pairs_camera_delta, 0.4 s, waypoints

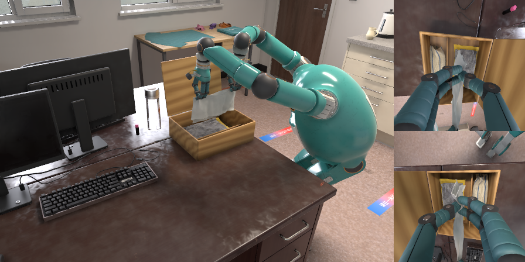R 175 -207 1440, -9 78 62, 57 55 -61, 0, tips 0 -6 145, 12 5 146, -12 3 146. L 9 -156 1343, -11 79 61, -57 -55 61, 0, tips 0 6 145, 12 -3 146, -12 -4 147. Base. Camera 810, 1 -86 -51

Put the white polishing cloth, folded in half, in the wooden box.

R: position x=+1 y=+87 z=+34 rotation rx=+3.4 ry=+1.9 rz=+0.6 thumb thumb_x=+0 thumb_y=+15 thumb_z=-8 index index_x=+0 index_y=-14 index_z=-7 middle middle_x=+0 middle_y=-12 middle_z=-6 | L: position x=+0 y=+85 z=+38 rotation rx=+1.0 ry=-0.7 rz=+3.4 thumb thumb_x=+0 thumb_y=-15 thumb_z=-8 index index_x=+0 index_y=+10 index_z=-5 middle middle_x=+0 middle_y=+15 middle_z=-7 | base forward=+0 left=+0 turn_left=+0.0
